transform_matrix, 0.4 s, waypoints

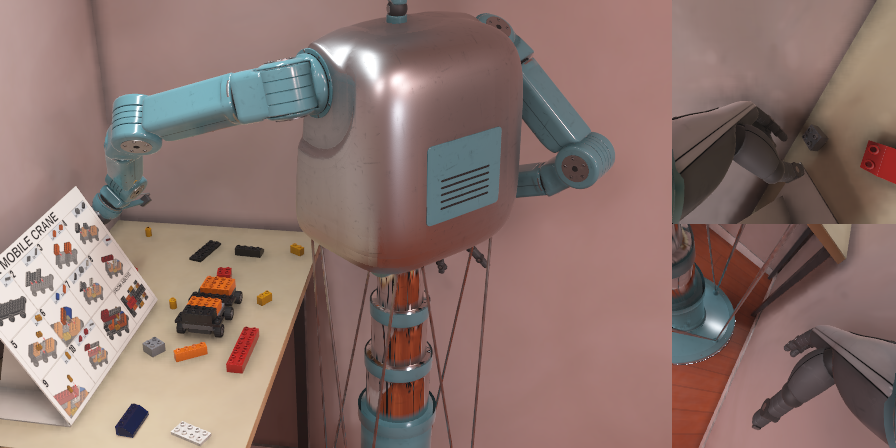R 93 -275 -12, -28 -30 -91, 87 33 -38, 96, tips 15 -12 123, 21 106 124, 4 106 125. L 520 477 61, -18 25 -95, -80 -60 0, 28, tips 15 -17 125, 15 -76 126, 6 -44 75. Base. Camera -1142 999 982, 72 -53 -45, -59 -80 -1
right matrix: -0.413 0.867 -0.280 0.093 0.894 0.329 -0.304 -0.275 -0.172 -0.376 -0.911 -0.012; gripper: 0.096; thumb: 0.015 -0.012 0.123; index: 0.021 0.106 0.124; middle: 0.004 0.106 0.125
left matrix: 0.569 -0.802 -0.182 0.520 -0.763 -0.597 0.248 0.477 -0.308 -0.003 -0.951 0.061; gripper: 0.028; thumb: 0.015 -0.017 0.125; index: 0.015 -0.076 0.126; middle: 0.006 -0.044 0.075
base: 0.000 0.000 0.000

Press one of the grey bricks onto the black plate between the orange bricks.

right matrix: -0.413 0.867 -0.280 0.093 0.894 0.329 -0.304 -0.275 -0.171 -0.376 -0.911 -0.011
left matrix: 0.562 -0.807 -0.180 0.543 -0.768 -0.590 0.250 0.468 -0.308 -0.003 -0.951 0.030
